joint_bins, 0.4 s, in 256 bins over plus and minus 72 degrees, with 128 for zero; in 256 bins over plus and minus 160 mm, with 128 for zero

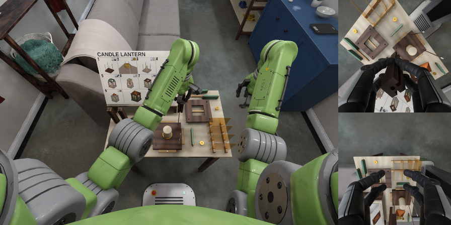R joints 20 -9 89 34 118 150 -82, 495 -347 1106, 0 0 -100, -100 -1 0, 40, tips 19 -28 147, 18 28 147, -18 28 147, -18 -28 147. L joints -31 5 77 30 125 144 111, 501 -60 1108, 1 -4 -100, -72 69 -4, 0, tips 19 6 146, 18 -7 146, -18 -9 147, -18 8 146. Torso joints 844. Base. Camera 101 -2 1674, 50 0 -87, 0 -100 0

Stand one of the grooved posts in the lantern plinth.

128 128 128 128 128 128 128 81 128 128 128 128 128 128 128 128 128 128 128 128 128 126 111 140 138 114 138 0 128 128 128 129 129 127 129 128 127 129 128 127 128 128 128 128
